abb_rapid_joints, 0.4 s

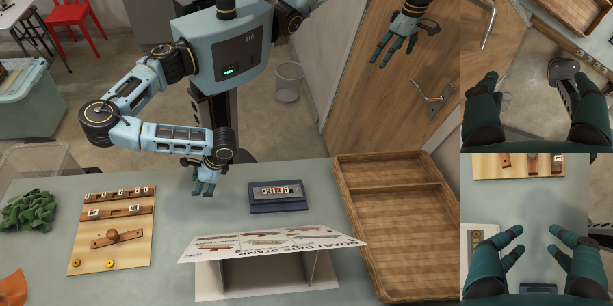R joints 97 65 -110 124 -96 101 88, 346 -313 130, -20 -36 -91, -88 48 0, 39, tips 19 -27 131, 19 28 131, -19 27 131, -19 -27 131. L joints -4 115 18 101 118 -97 108, 402 411 348, 0 0 -100, 0 -100 0, 112, tips 19 66 131, 19 -66 131, -19 -66 131, -19 66 131. Torso joints 727. Base. Camera 775 -439 863, -53 30 -80, 55 84 -5
T_ROB_R: MoveAbsJ [97.3,64.9,-110.3,123.9,-96.3,101.1,88.1], vmax, fine, tool0;
T_ROB_R: g_MoveTo 38.7;
T_ROB_R: Set_thumb [18.6,-27.3,131.0];
T_ROB_R: Set_index [18.6,27.5,131.4];
T_ROB_R: Set_middle [-18.6,26.9,131.3];
T_ROB_R: Set_ring [-18.6,-27.1,131.0];
T_ROB_L: MoveAbsJ [-4.4,115.5,18.2,101.0,117.8,-97.0,107.9], vmax, fine, tool0;
T_ROB_L: g_MoveTo 111.7;
T_ROB_L: Set_thumb [18.6,66.1,131.1];
T_ROB_L: Set_index [18.6,-66.1,131.0];
T_ROB_L: Set_middle [-18.6,-66.1,131.0];
T_ROB_L: Set_ring [-18.6,66.1,131.0];
Set_torso [726.7];
Set_base [0.0,0.0,0.0];

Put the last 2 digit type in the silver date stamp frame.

T_ROB_R: MoveAbsJ [97.7,96.0,-111.8,135.9,-109.6,103.9,69.1], vmax, fine, tool0;
T_ROB_R: g_MoveTo 38.3;
T_ROB_R: Set_thumb [18.6,-27.2,131.0];
T_ROB_R: Set_index [18.6,27.3,131.3];
T_ROB_R: Set_middle [-18.6,26.6,131.3];
T_ROB_R: Set_ring [-18.6,-27.5,131.1];
T_ROB_L: MoveAbsJ [-4.5,115.6,18.3,101.0,117.8,-97.0,107.9], vmax, fine, tool0;
